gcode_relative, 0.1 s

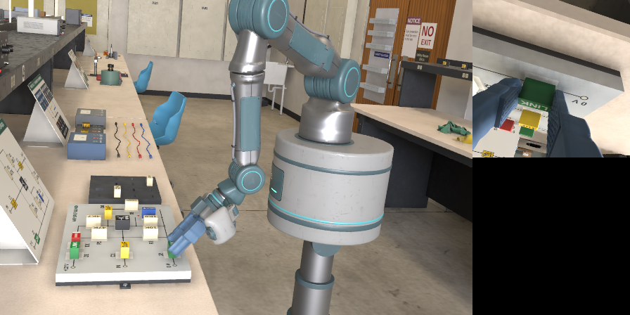R 449 269 55, 64 6 -77, -11 99 -1, 37. Base. Camera 498 1468 597, -14 -96 -24, -99 12 9

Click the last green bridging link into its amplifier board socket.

G91 G1 X0.3 Y0.2 Z2.7 A0.0 B-0.2 C0.1 S46.6
